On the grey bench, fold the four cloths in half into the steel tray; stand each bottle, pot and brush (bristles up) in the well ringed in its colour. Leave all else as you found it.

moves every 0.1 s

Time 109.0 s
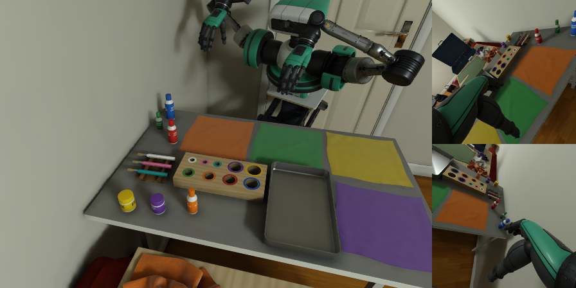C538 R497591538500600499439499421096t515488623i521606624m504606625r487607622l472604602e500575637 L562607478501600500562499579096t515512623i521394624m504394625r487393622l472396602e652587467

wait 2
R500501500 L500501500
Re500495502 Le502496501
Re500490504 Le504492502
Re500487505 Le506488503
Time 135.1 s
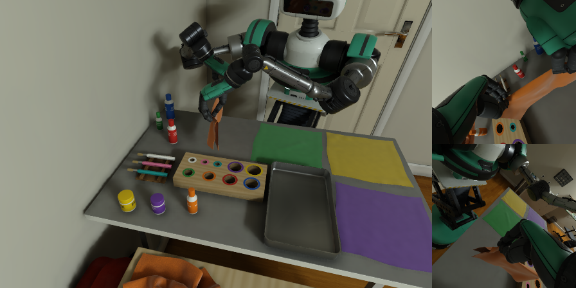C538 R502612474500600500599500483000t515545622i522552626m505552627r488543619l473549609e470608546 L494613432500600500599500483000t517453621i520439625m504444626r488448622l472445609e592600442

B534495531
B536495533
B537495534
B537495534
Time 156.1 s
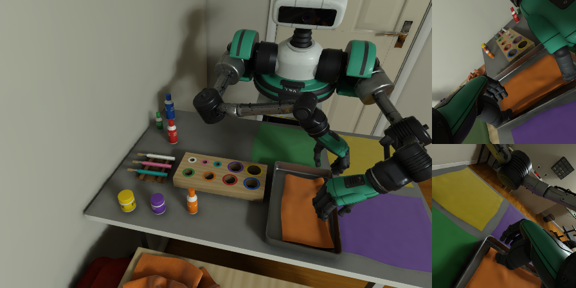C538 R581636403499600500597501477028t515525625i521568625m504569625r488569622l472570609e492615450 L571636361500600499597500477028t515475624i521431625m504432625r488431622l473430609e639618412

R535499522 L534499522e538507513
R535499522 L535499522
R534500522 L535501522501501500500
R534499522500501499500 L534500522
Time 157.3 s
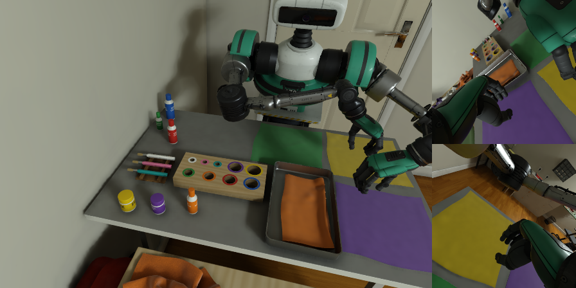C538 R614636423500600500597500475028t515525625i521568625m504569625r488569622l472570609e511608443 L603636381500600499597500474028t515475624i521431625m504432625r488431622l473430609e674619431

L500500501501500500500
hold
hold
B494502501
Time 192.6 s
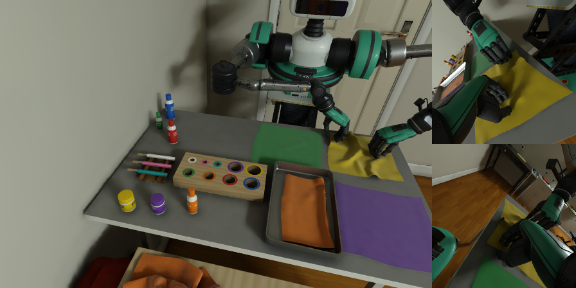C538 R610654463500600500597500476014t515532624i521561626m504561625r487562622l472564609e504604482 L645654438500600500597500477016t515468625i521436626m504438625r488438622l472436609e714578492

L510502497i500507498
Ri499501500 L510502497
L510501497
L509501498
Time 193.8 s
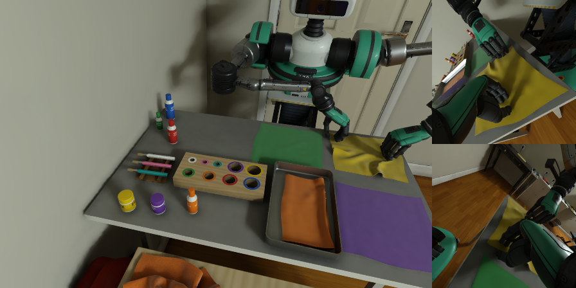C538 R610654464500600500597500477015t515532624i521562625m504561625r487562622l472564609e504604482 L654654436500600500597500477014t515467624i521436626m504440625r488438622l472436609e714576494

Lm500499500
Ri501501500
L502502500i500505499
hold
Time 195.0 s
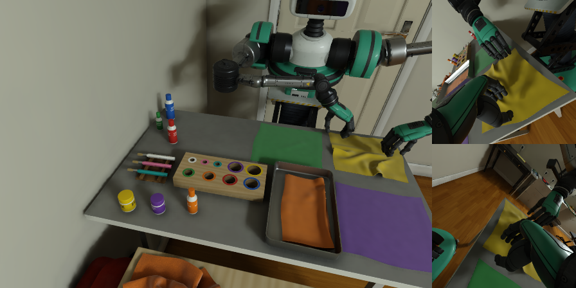C538 R613648463500600500597500477037t515521624i521574626m504573625r487573622l472575609e505602481 L653649434500600499597499477035t515478624i521427626m504428626r488428622l472426609e714575495

R516494496500499501500 L489492490i500501500
R519498495 L486497488
R521500496500500500500 L484499487
R521500496 L483499487
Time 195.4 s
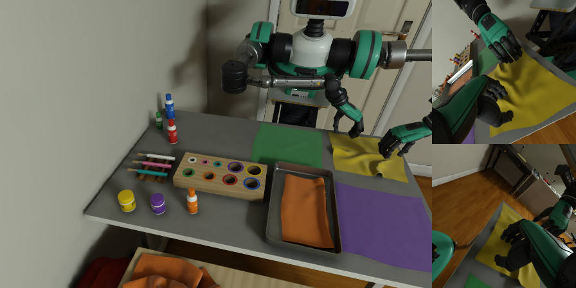C538 R619647461499600500597501477037t515521624i521573626m504573625r487573622l472575609e513601478 L648647430500600500597500477035t515478624i521428626m504428626r488428622l472426609e714583490

R521500496 L483499487500500501500
R521500495 L484500486
R522500495e521497493 L484500486500499500500
R521500495 L483500486500499500500
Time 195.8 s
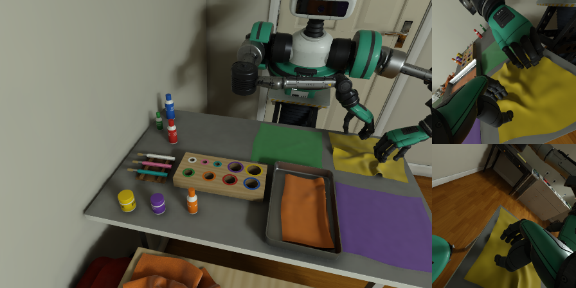C538 R629647459499600500597501477037t515521624i521573626m504573625r487573622l472575609e521601475 L641647424500600500597500477035t515479624i521428626m504428626r488428622l472426609e712606483

R521500495 L483500487
R519499496 L484500488
R517500497 L487501489
R513501497 L490502490
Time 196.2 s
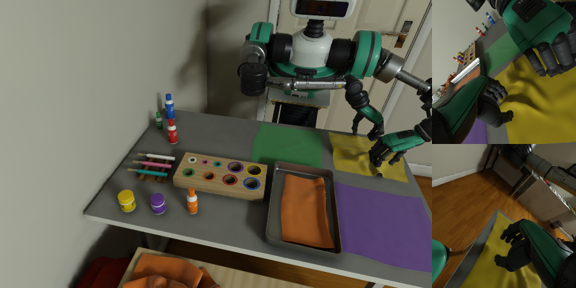C538 R637647457499600500597501477037t515521624i521573626m504573625r487573622l472575609e529601473 L635647419500600500597500477035t515479624i521428626m504428626r488428622l472426609e705617476

R510502498 L493502492
R506502499 L495501496
hold
R500501500
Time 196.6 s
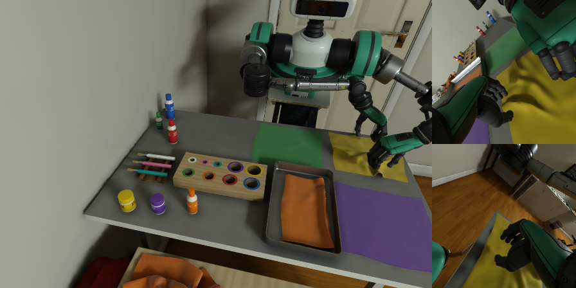C538 R639648457499600500597501477037t515521624i521573626m504573625r487573622l472575609e532601473 L633648417500600500597500477035t515479624i521428626m504428626r488428622l472426609e702619474

L500500500
hold
L500501500
R500501500 L500502501
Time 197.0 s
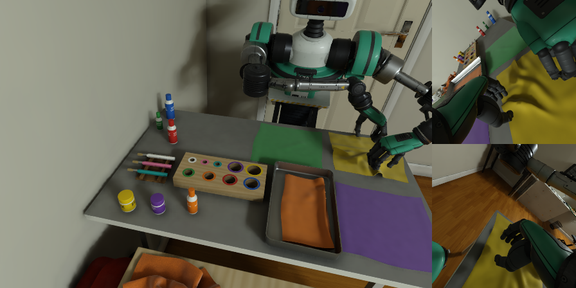C538 R639648457499600500597501477037t515521624i521573626m504573625r487573622l472575609e532602473 L633648417500600500597500477035t515479624i521428626m504428626r488428622l472426609e702619474

R500503501 L500504502
R500505502 L500506503
R500506502 L500507504
R500507502 L499508504500500499500
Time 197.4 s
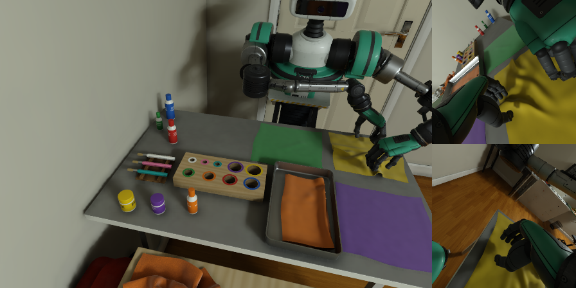C538 R639650457499600500597501477037t515521624i521573626m504573625r487573622l472575609e532602473 L633651418500600500597500477035t515479624i521428626m504428626r488428622l472426609e703619475

R500506502 L499507503
R500505501500500499500 L499506503
R500503500 L500503502
L500501501
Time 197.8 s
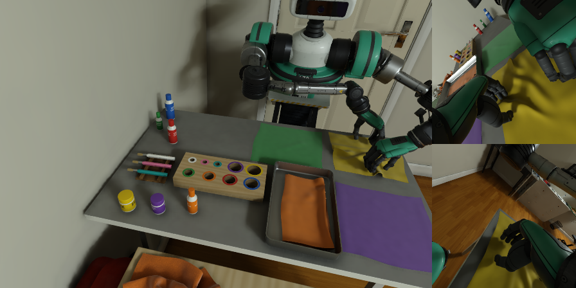C538 R639652458500600500597500477037t515521624i521573626m504573625r487573622l472575609e532604473 L633653419501600500597500477035t515479624i521428626m504428626r488428622l472426609e704619476

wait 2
R500500501 L500500500
R500501501 L500501500
R500502501 L500502500
R500502500 L500503500
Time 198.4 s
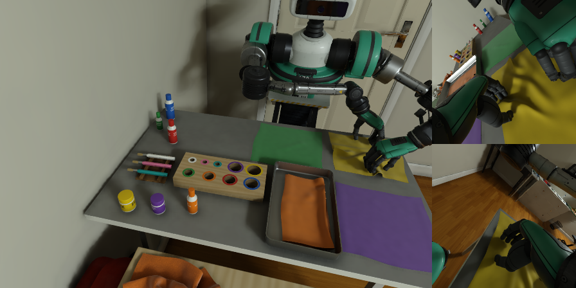C538 R639653458500600500597500477037t515521624i521573626m504573625r487573622l472575609e532604473 L633654419501600500597500477035t515479624i521428626m504428626r488428622l472426609e704619476

R500503500
R500503500 L500502501
R500503501 L500502501
R500503501 L500503500
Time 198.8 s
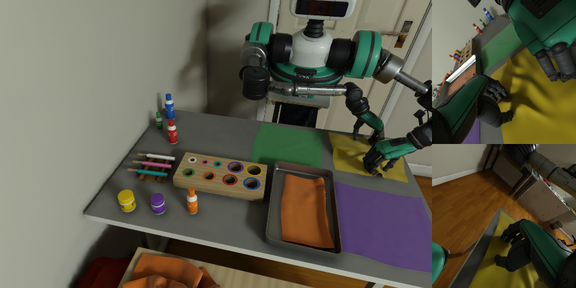C538 R639654458500600500597500477037t515521624i521573626m504573625r487573622l472575609e532605473 L633654419500600500597500477035t515479624i521428626m504428626r488428622l472426609e704619476

Ri500499500
Lm500499500
hold
Rt500501500 Li499499500
hold
L500502500
Ri500499499
Lt500505500i500493500m500494500r500495500l501495500
R500502500 Lt500510500i500486500m500486500r500489500l501489500
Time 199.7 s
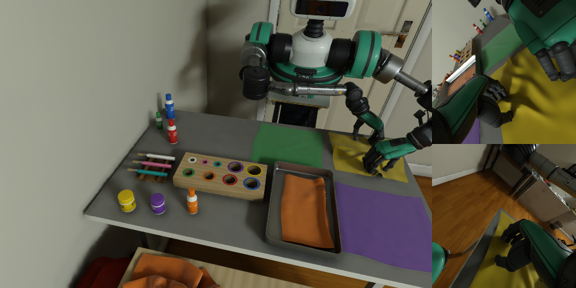C538 R639654458500600500597500477036t514521624i521572625m504573625r487573622l472575609e532605473 L633655419500600500597500477039t515481624i521427625m504426625r488425622l472423609e704620476

Lt500515500i500478499m500479499r500486500l500485499
Lt500517500i500471498m500474499r500484500l500485498
Ri500501500 L499502500t500518500i500469496m500472497r500484499l500486496
Ri500501500 Lt500514500i500476495m500474497r500487499l500490496
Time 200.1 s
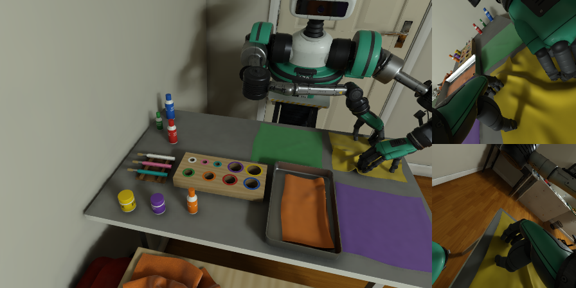C538 R639654458500600500597500477037t515521624i521572625m504573625r487573622l472575609e532605473 L633655419500600500597500477084t515499625i521398624m504401624r487407622l472405607e704620476

Ri500501500 Lt500509499i500488497m500481497r500491500l500494497
R500503500t501501500i500500501 Lt500507499i500506503m500499501r500496500
L500502500i500512505m500508503
Lt500504499m500511503
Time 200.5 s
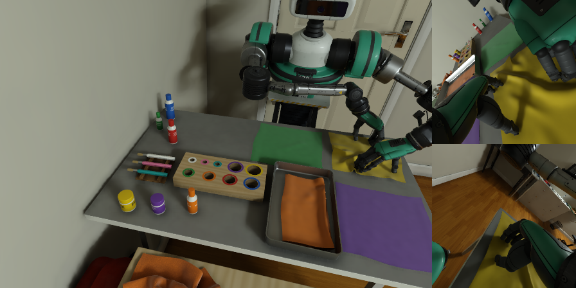C538 R639654458500600500597500477037t515521624i521572625m504573625r487573622l472575609e532605473 L632655419500600500597500477096t515508624i521395624m504389623r487399622l473401605e704620476

L500502499t500496501i500507502m500506502r500503500l499500500
R500502500 L500502498t500487502i500509502m500507502
Lt501479503i500512503m500508502
R500503500t501502501 L500503498t501480502i500511502m500508502
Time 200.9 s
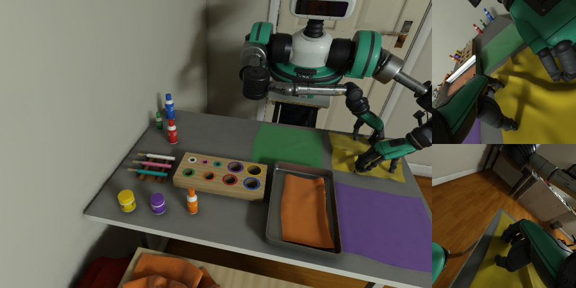C538 R639654458500600500597500477037t515521624i521572625m504573625r487573622l472575609e532605473 L632655419500600500597500477085t515498626i521402626m504394625r487401622l472403606e703620476

L500503498t500487501i500508501r500501500l500499500
Rt502502500i501501500 L500503498t500495500i500504500
R500503499 L500503497t500501500i500501500m499503500r500502500
L500503497t500504499r500502500l500501500
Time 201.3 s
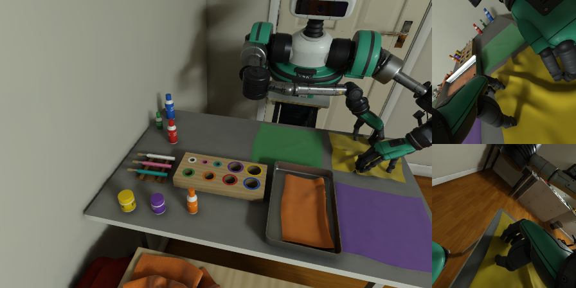C538 R639654458500600500597500477036t515521625i521572625m504573625r487573622l472575609e532605473 L632654418500600500597500477078t516494626i521406626m505396625r488403621l472403606e703621475

L500502497t499505499i500499499r500502500
R500502500i499500500 L500502497t499506499
L499502497r500502500l500501501
L499502497
